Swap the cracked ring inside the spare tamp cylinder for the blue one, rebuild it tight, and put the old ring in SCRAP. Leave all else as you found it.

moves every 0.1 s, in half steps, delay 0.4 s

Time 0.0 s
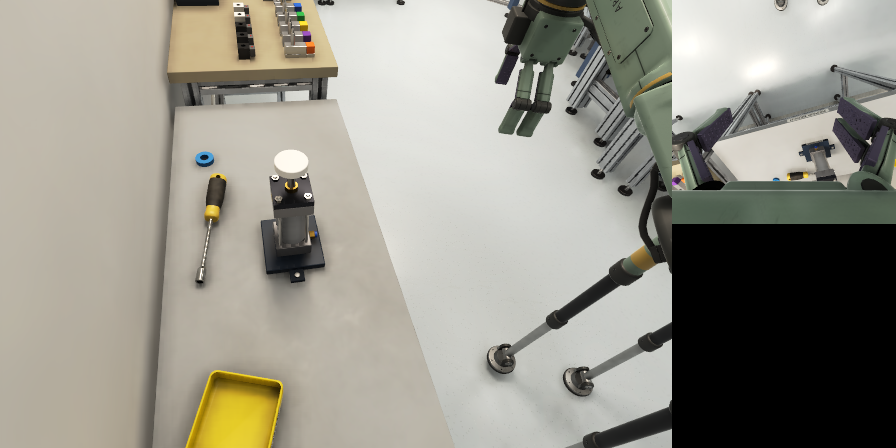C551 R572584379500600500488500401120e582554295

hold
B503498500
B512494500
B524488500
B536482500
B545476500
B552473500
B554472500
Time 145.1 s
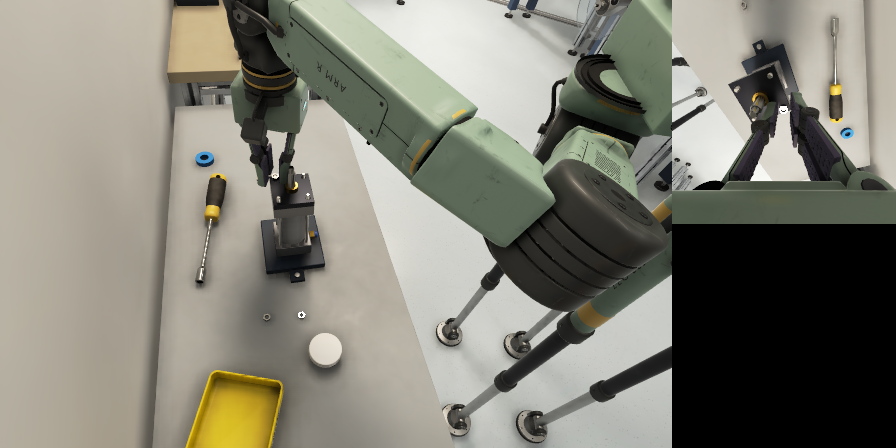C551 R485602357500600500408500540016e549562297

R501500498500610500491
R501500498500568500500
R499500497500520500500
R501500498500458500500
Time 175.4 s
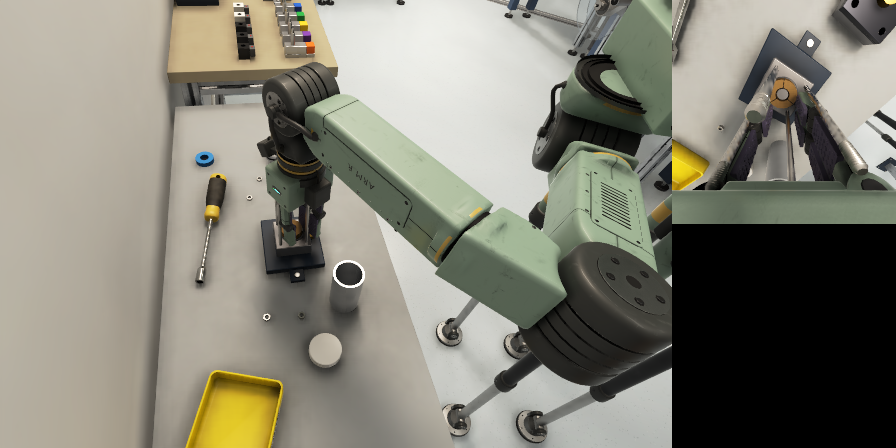C551 R495628349501600500573500569029e560572287

R501478498
R505472496
R505460496
R501446498
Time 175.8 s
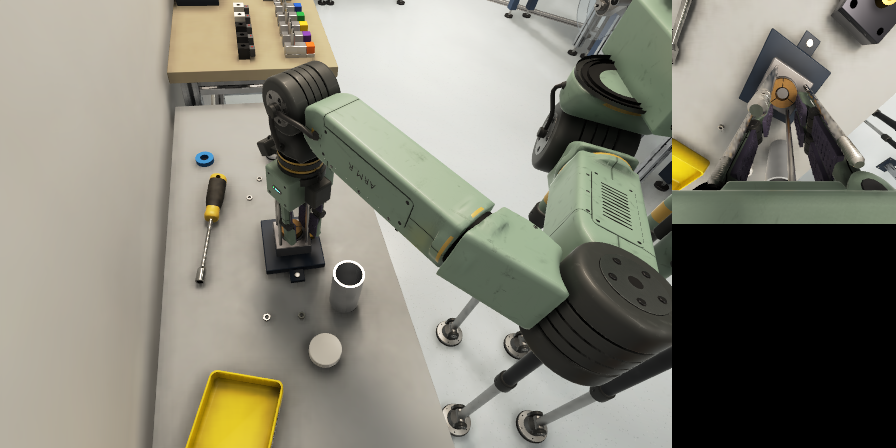C551 R495627349500600500573500569028e560572287

R498428499
R500414500
R500414500
R500422500
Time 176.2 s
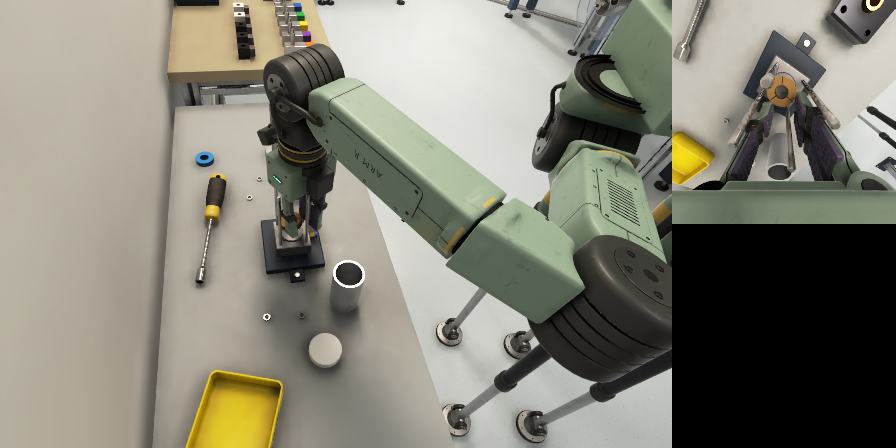C551 R496619349500600501573500569027e561567288

R498442495498496499500
R497462485498490499500
R491478459500484500500
R485492431500480500500
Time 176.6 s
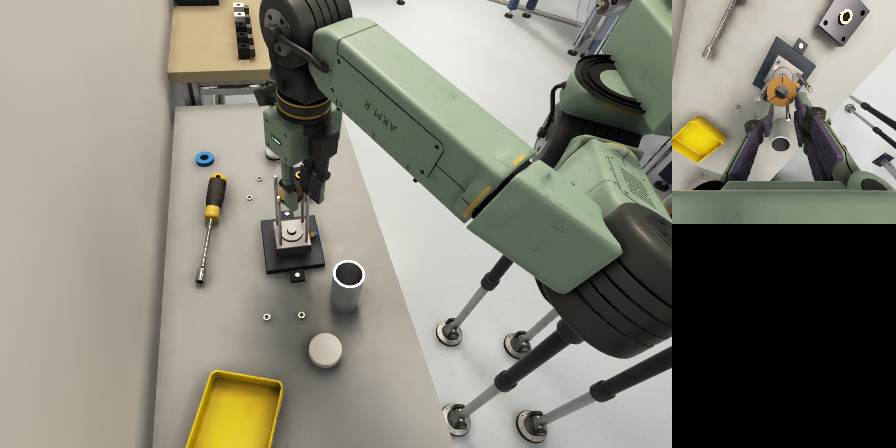C551 R495601349500600501573500569027e562559290

R481500405500480500500
R475504391500480500500
R474510384500480500500
R475516382498480499500
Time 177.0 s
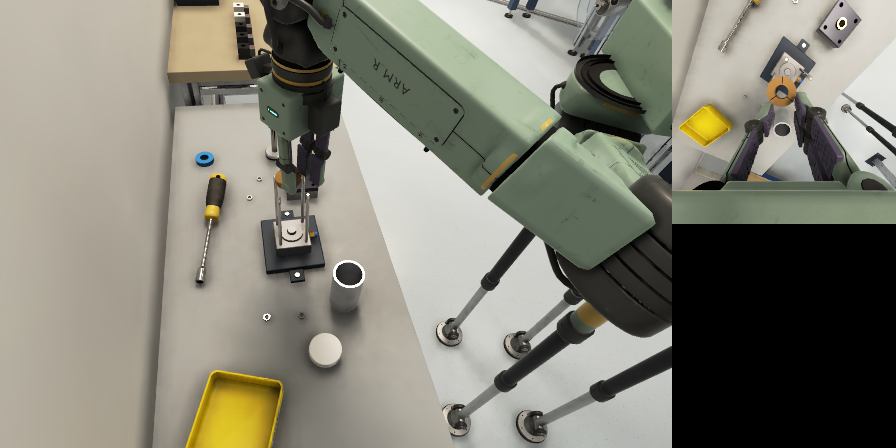C551 R494593343500600500566500575027e565556290

R475522382497480501500
R475528386497480501500
R475538391499480502500
R477548395499480502500
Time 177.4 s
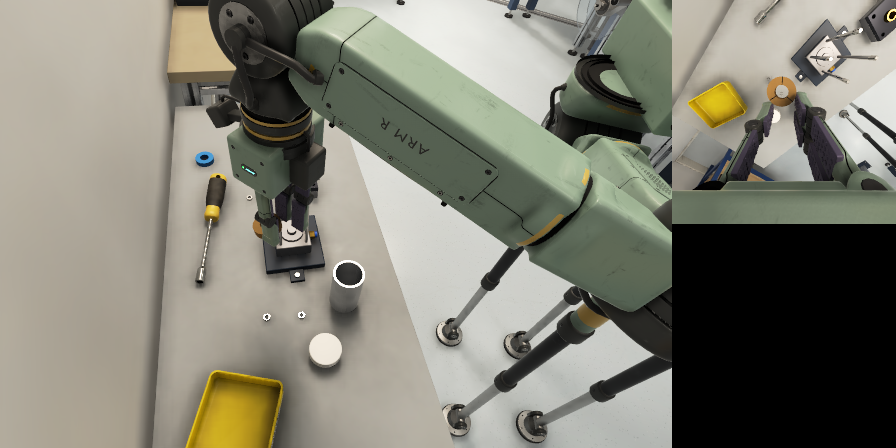C551 R489595319500600501554499584027e570559286

R480566403498478499500
R481578417497480501500
R485586440497480501500
R490586463497480501500
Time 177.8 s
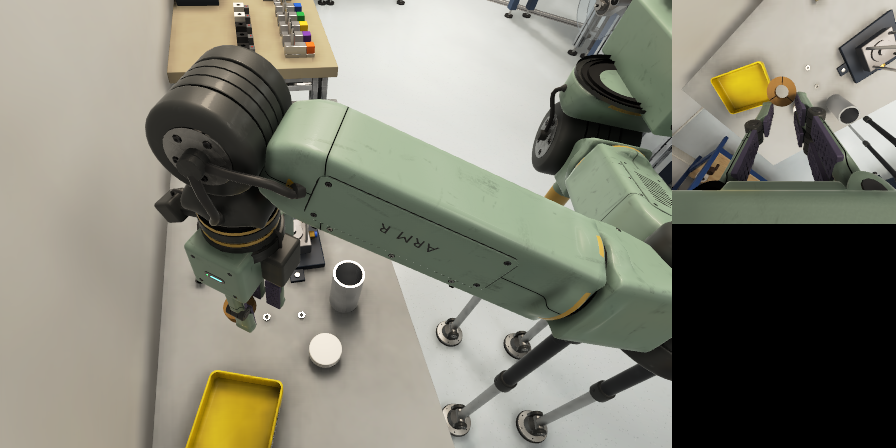C551 R484600298500600501543499590026e570563285

R493570483499480502500
R497552494499482502500
R500526500499488502500
R500508500
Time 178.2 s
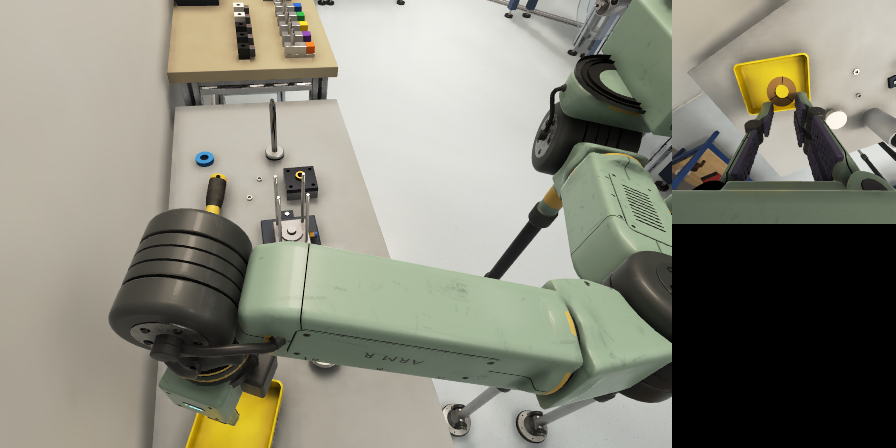C551 R480618278501600501526499597026e569573283

hold
hold
R499522502
R497542501
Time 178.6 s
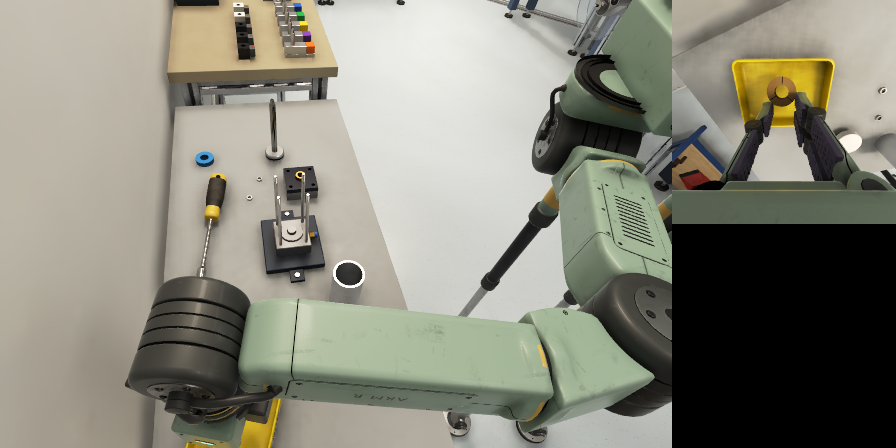C551 R480628277500600501515499599026e570576282

R497546501
R499536502500498500511
R500518500
hold
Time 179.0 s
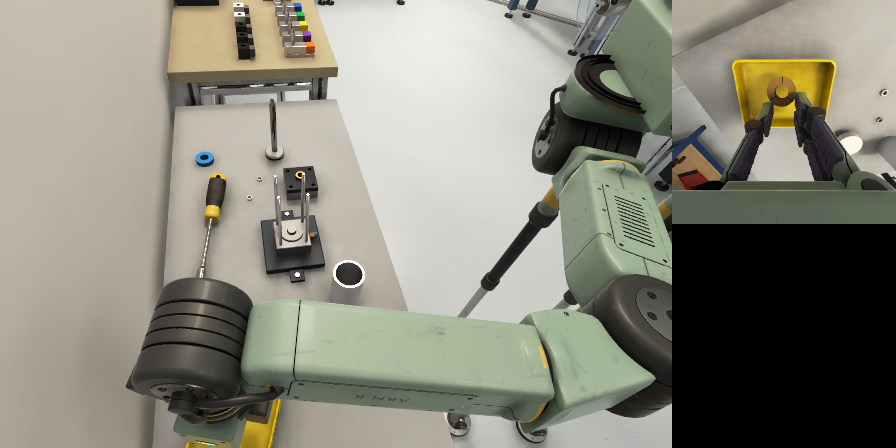C551 R480631277500600500515500599026e570578282

hold
hold
hold
R500478500
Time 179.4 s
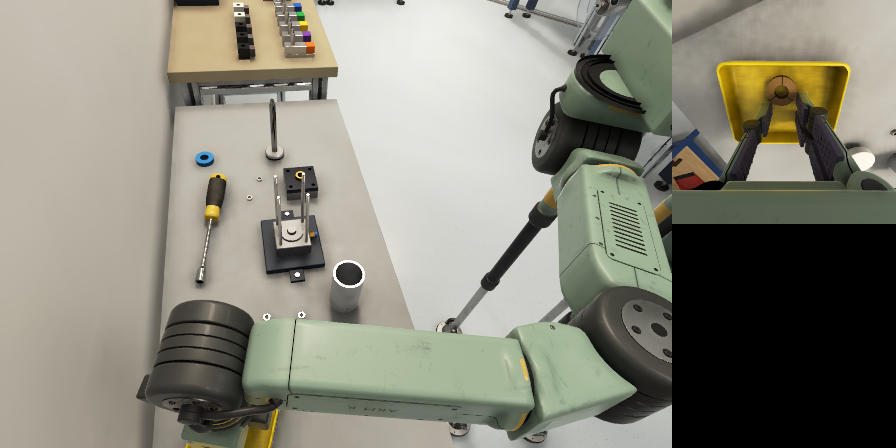C551 R479637277500600500514500599037e570581281

R499458502500502500505
R497452510500506500500
R494460524500510500500
R487466554500514500500
R478470583498514499500
